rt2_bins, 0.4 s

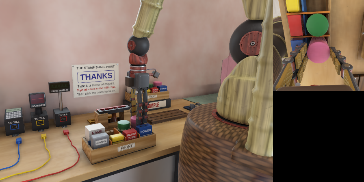R 419 7 905, 2 -1 -100, 95 -32 2, 53. Camera -69 573 1179, 64 -74 -22, -75 -66 1

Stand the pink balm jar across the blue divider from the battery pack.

0 128 128 127 128 128 128 132
